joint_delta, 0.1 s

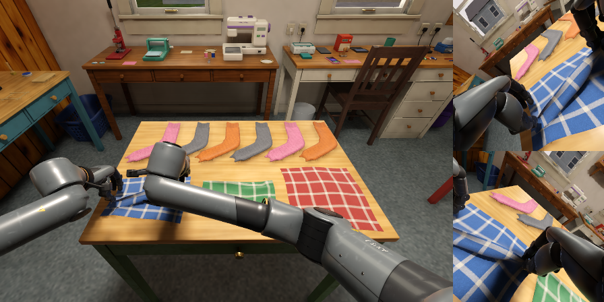R joints 51 9 -59 87 15 -89 73, 579 106 172, -2 0 -100, 100 -3 -2, 0, tips 16 40 124, 24 52 125, 6 51 125, -14 42 56. L joints 22 76 -42 117 39 -51 54, 571 303 158, 2 0 -100, -100 4 -2, 25, tips 17 -26 123, 25 -67 125, 6 -68 124, -13 -40 67. Torso joints 590. Base. Head -5 41. Camera 134 -7 688, 75 -7 -66, -9 -100 0

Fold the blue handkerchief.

Rt502518493i499489496m500493496r500500500 L493495498498488500509499t500500500i500499499m500501500r500500501
